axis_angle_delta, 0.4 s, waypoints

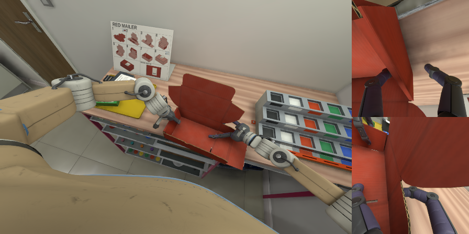R 497 -100 927, 57 76 -32, 81 -44 39, 67, tips 0 -101 129, 0 -17 118. L 438 152 913, 33 -14 -93, 28 96 -4, 54, tips 0 40 146, 0 -31 145. Base. Head 17 57. Camera 79 19 1530, 52 16 -84, 29 -96 0

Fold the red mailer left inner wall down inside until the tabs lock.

right position: -0.5 -0.7 -1.6; rotation: -0.72 -0.68 0.13 6.1; gripper: 7.0; thumb: 0.0 -0.3 -0.4; index: 0.0 -0.1 -0.1
left position: 0.1 0.5 0.1; rotation: 0.43 -0.29 0.86 0.3; gripper: 3.3; thumb: 0.0 0.0 0.0; index: 0.0 2.2 -0.6
base: 0.0 0.0 0.0
